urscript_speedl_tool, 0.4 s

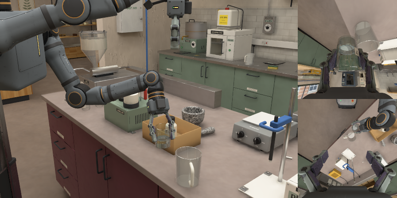R 83 124 911, 0 100 0, 13 0 99, 106. L 50 471 979, 15 84 -52, 96 1 30, 60. Camera 1550, 0 31 95, 100 1 0

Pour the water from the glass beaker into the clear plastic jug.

speedl(in_tool([0.001, 0.000, -0.001, 0.00, 0.00, 0.00]), a=5) # right
rq_move(0) # right
speedl(in_tool([-0.003, -0.001, -0.001, 0.00, 0.00, 0.01]), a=5) # left
rq_move(130) # left
